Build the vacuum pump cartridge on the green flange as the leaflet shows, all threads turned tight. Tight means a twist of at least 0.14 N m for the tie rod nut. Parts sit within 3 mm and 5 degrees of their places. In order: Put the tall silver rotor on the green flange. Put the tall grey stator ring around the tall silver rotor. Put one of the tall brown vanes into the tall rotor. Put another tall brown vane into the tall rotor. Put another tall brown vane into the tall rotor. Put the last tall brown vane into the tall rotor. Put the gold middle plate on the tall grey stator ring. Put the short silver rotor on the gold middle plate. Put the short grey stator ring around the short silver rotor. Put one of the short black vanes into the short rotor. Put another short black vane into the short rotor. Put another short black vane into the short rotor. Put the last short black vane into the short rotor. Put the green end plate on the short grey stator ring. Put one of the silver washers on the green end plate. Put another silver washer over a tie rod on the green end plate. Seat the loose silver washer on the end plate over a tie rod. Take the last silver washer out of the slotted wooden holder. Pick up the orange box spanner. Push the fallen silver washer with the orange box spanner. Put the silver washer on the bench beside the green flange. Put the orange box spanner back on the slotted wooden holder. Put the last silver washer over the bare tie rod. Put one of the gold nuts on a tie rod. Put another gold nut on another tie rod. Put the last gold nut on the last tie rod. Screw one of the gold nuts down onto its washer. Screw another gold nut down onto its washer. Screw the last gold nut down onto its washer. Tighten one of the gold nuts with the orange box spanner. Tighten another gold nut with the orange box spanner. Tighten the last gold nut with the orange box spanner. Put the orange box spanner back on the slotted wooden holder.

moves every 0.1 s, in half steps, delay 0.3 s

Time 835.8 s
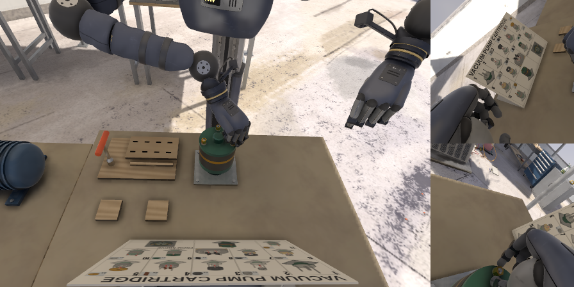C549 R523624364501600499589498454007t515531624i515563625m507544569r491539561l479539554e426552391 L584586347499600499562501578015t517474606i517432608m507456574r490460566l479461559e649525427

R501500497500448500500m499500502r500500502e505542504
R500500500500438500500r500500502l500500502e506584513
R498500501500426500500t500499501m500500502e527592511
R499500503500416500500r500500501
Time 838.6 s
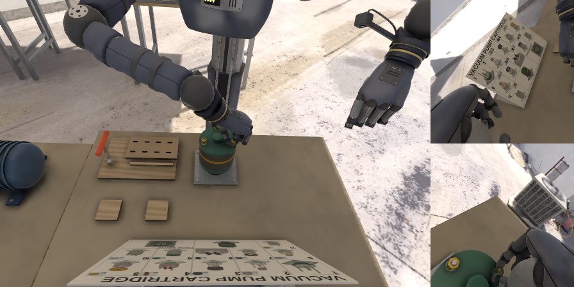C549 R523624364502600500600498503000t515536624i517559625m506544569r490540561l479540555e428560392 L584586347499600499562501578015t517474606i517432608m507456574r490460566l479461559e649525427

R500500500500576500500e494582533
R500500500500582500500m500500497l500501498
R502500499498592501500r500501499
R502498499498602501500
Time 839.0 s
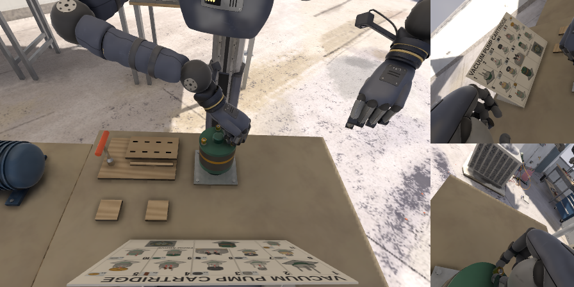C549 R523624364503600499587497451000t514536624i517559625m506544566r490541558l479540553e424569397 L584586346499600500562501578015t517474606i517432608m507456574r490460566l479461559e649525427

R502498499498606501500m500501499r499501499l500501499
R501498497498608501500e593552502
R502498499498608501500
R500498500501606502500t503517494r500501499e605516491
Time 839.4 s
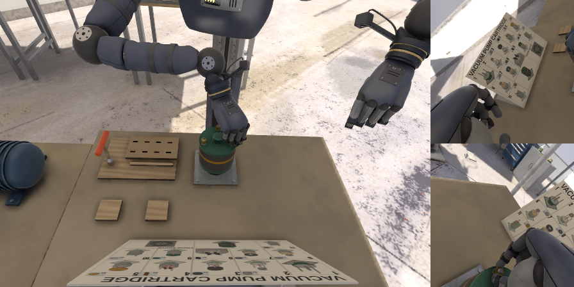C549 R524624364502600498532497405000t514536624i517558625m506544564r490542557l478541551e434583401 L584586347499600499562501578015t517474606i517432608m507456574r490460566l479461559e649526427

R500498500501594502500e590482475
R501498502501578504500e571438454
R498498501499548503500e540438459
hold
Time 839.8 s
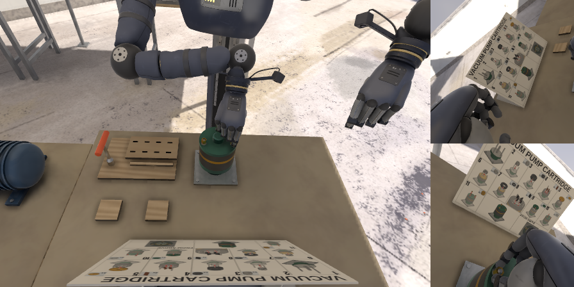C549 R524624364500600497457497410001t514536624i517558625m506545563r490542556l478542551e455587399 L584586346499600499562501578015t517474606i517432608m507456574r490460566l479461559e649525427

hold
R498498501
hold
hold
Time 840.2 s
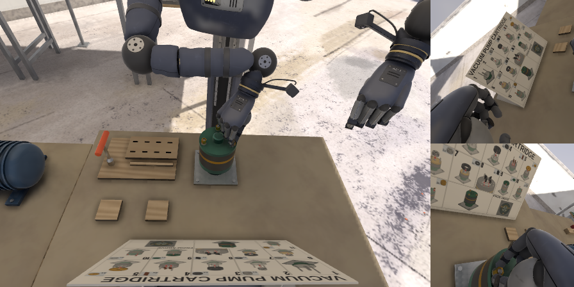C549 R524624364499600497439497421001t515536624i517558625m506545563r490543556l478542551e460579394 L584586346499600500562501578015t517474606i517432608m507456574r490460566l479461559e649526427

hold
Rt504517494
hold
hold
hold
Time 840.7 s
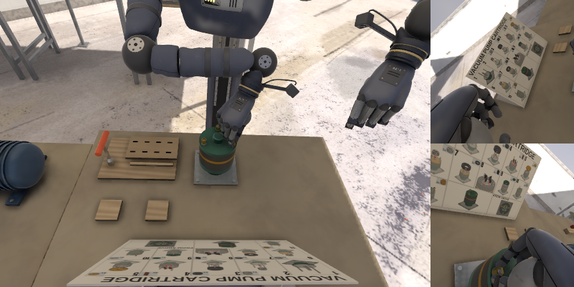C549 R524624364498600497439497421001t515536624i517558625m506545563r490543556l478542551e460579394 L584586346499600500562501578015t517474606i517432608m507456574r490460566l479461559e649525427

hold
hold
hold
hold
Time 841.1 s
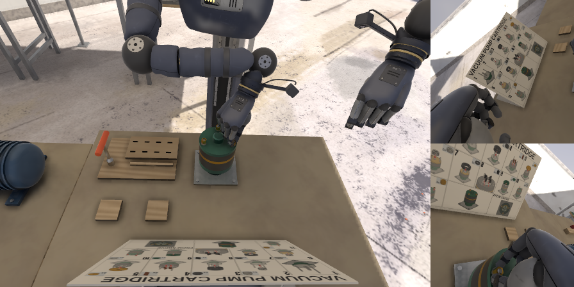C549 R524624364498600497439497421001t515536624i517558625m506545563r490543556l478542551e460579394 L584586346499600500562501578015t517474606i517432608m507456574r490460566l479461559e649525427

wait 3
Rt503515495i501486495
Rt501507498i500493498
Rt500499500i501500500
Rt500498500i501502500
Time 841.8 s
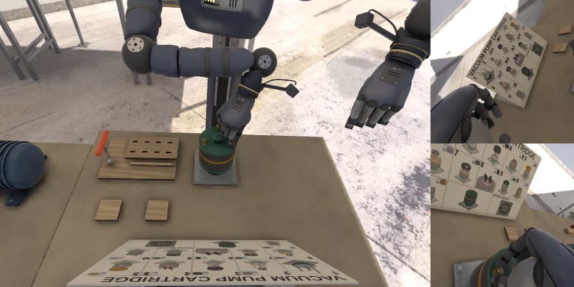C549 R524624364498600497439497421001t516536624i516558625m506545563r490543556l478542551e460579394 L584586346499600500562501578015t517474606i517432608m507456574r490460566l479461559e649525427

Rt500497500i501503500
Rt500497500i500503500
Rt500497500
Rt500497500i499502500m500499504r500498503l500499501
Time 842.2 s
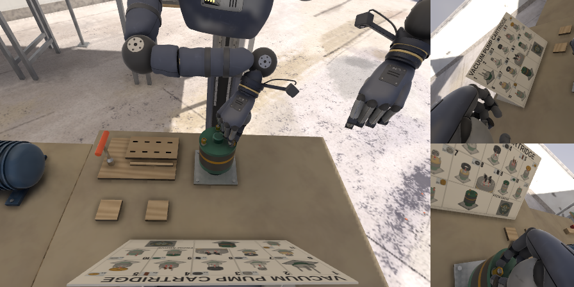C549 R524624364498600497439497421005t516533624i517561625m506545563r490543556l478542551e460579394 L584586347499600499562501578015t517474606i517432608m507456574r490460566l479461559e649525427

Rm500498507r500498506l501498505
Ri499501500m500499507r500499505l500499504
Rm500500503r500500503l501499506
R500498500i499500500m500500502r500500502
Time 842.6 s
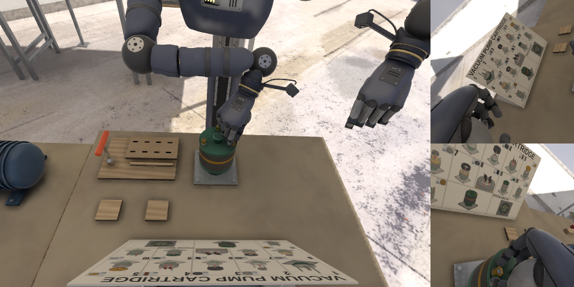C549 R524624364498600497439497421009t515530624i516564626m506543567r490541559l478541552e460579394 L584586347499600500562501578015t517474606i517432608m507456574r490460566l479461559e649525427

R500494500m500500502r500500502l501499504e501490494
R500480500r500500502l500500502e500470486
R500466500m500500502r500500502l500500501e499452477
R496464501500484500500m500500502r500500502e481450476
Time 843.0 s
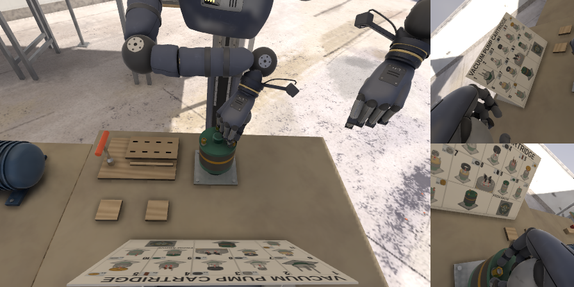C549 R524624364498600497439497421009t515529624i515564626m507543571r490541563l479539558e460578393 L584586347499600499562501578015t517474606i517432608m507456574r490460566l479461559e649525427

R488472501501460502500r500500502e454458483
R480484499503434501500m500501501e424460491
R476494500502412499500e393456500
R471498500502400499500e381452510
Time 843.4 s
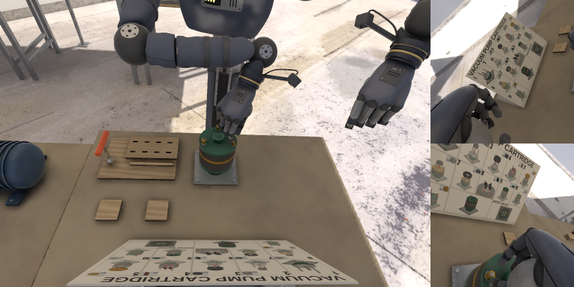C549 R523617364498600497451496413009t515529624i515564626m507543573r490541565l479539559e455568389 L584586347499600500562501578015t517474606i517432608m507456574r490460566l479461559e649526427

R471500500500396500500e379452522
R474500501499396498500e388450530
R474500501502396499500e403442532
R476500500502408499500e432436524
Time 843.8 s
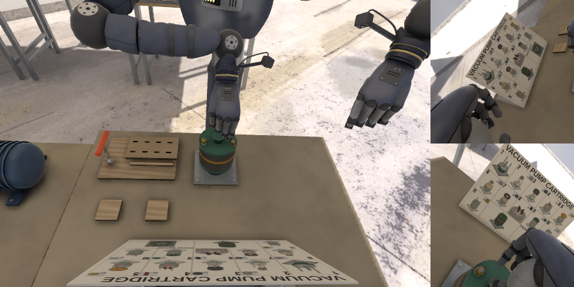C549 R517616364500600497521497402009t515529624i515564626m507544574r490541566l479539559e431558390 L584586347499600500562501578015t517474606i517432608m507456574r490460566l479461559e649526427

R480498499501424497500e463434513
R484500498501434497500e488424501
R486500497502442499500
R487498495500450500500
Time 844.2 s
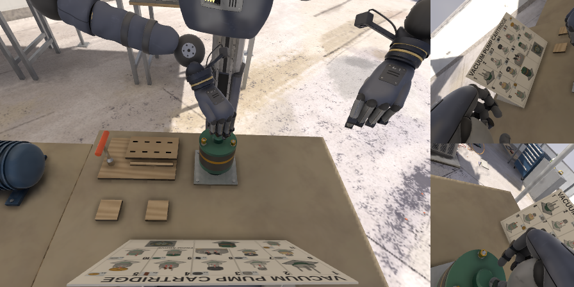C549 R512616364502600498578498438009t515529624i515564626m507544574r490541566l479539559e417545395 L584586347499600499562501578015t517474606i517432608m507456574r490460566l479461559e649525427

R487498495500456500500e497496502
R489500498500458500500e485548510
R489502502502456499500e483576511
R486500500500446500500e489586512
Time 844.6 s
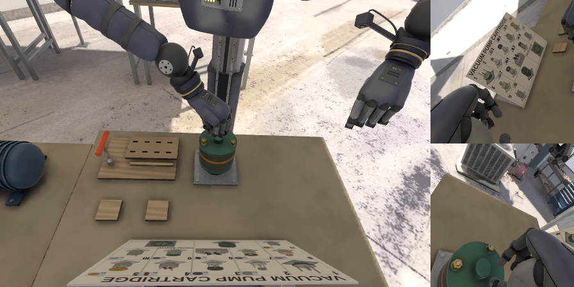C549 R509616363502600499597498476009t515529624i515564626m507544574r490541566l479539559e417534395 L584586347499600500562501578015t517474606i517432608m507456574r490460566l479461559e649525427

R481500501500428500500e509588506
R478502500500416500500
R483502500500416500500
R486502500500424500500
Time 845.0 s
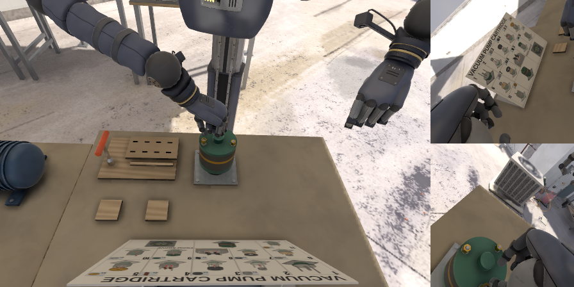C549 R506616364502600501599497514009t515529624i515564626m507544574r490541566l479539559e416552397 L583586347499600499562501578015t517474606i517432608m507456574r490460566l479461559e649526427

R487506499500444500500
R490514500500464500500
R493522500e515504494
R498526501498496501500
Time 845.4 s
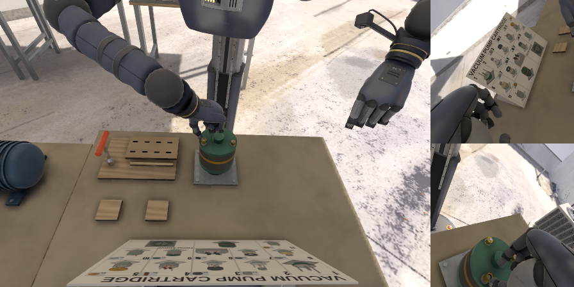C549 R503617364503600502577496564009t515529624i515564626m507544574r490541566l479539559e425557393 L584586346499600499562501578015t517474606i517432608m507456574r490460566l479461559e649525427

R500522500
R500518500
hold
hold
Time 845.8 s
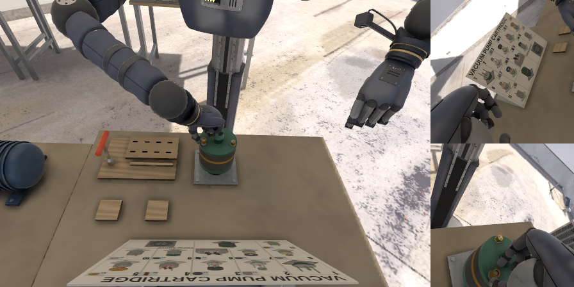C549 R502622364502600502572497569009t515529624i515564626m507544574r490541566l479539559e427559392 L584586347499600499562501578015t517474606i517432608m507456574r490460566l479461559e649525427

hold
R498500501500502500500t500505500i501494500
R500500500500504500500
R500500500500504500500t500505500i501494500
R500500500500508500500t500505500i500499500
